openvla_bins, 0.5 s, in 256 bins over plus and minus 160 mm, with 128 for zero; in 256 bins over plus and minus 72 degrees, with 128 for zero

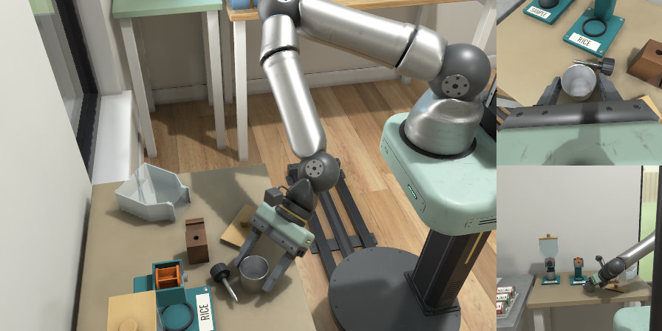R 11 200 848, -53 85 3, -71 -47 53, 65. Camera 752, -1 -74 -67

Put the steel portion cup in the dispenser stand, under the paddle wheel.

124 112 110 128 131 130 93
